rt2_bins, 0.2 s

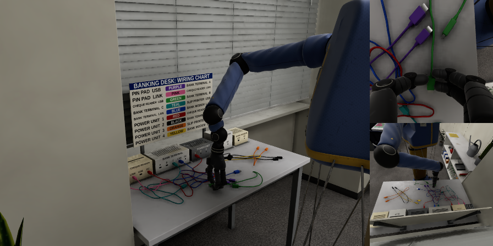R 570 -94 20, 8 1 -100, -75 66 -5, 8, tips 0 -17 158, 15 10 159, -15 17 159. Camera 118 1081 721, 44 -85 -29, -89 -45 -2

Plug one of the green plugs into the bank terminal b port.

0 132 123 160 128 128 118 255 128 128 128 128 128 128 128 128 128
